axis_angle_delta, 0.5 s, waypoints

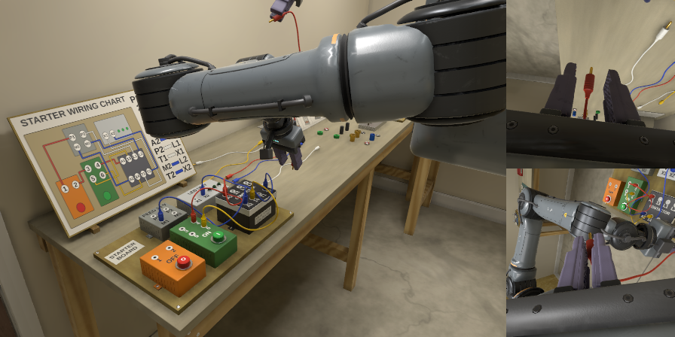R 456 -91 1322, 0 76 -65, 43 -58 -69, 10. L 417 -112 960, 2 -49 -87, 100 -1 2, 35. Base. Camera -19 642 1353, 54 -72 -43, -80 -60 0

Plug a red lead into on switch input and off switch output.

right position: 0.0 0.0 0.0; gripper: 0.0
left position: 0.0 -0.8 0.0; rotation: -0.12 0.98 0.15 0.1; gripper: 0.2
base: 0.0 0.0 0.0
